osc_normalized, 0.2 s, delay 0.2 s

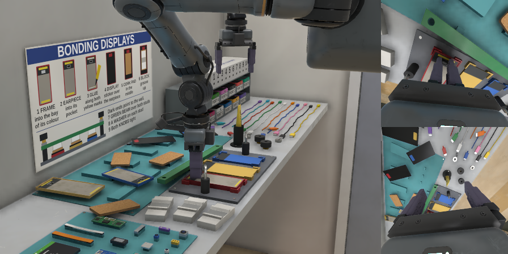R 392 -279 235, 0 0 -100, -81 -58 0, 94. L 356 94 23, -1 0 -100, 30 -95 0, 15. Base. Camera -133 1186 476, 40 -87 -27, -91 -42 0

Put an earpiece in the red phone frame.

[0.000, 0.000, 0.000, 0.000, 0.000, 0.000, -1.00, 0.000, 0.000, 0.000, 0.000, 0.000, 0.000, 0.35, 0.000, 0.000, 0.000]
